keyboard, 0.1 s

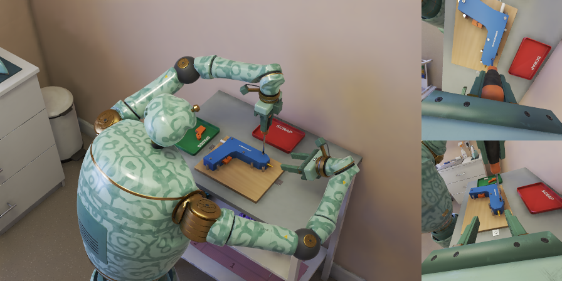R 263 1395 1313, -74 41 54, 59 1 80, 56. L 185 1316 1410, 0 100 0, 53 0 85, 29. Base. Camera 1514, 0 70 71, 100 0 0

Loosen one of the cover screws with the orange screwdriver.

L> w1 q13 x29
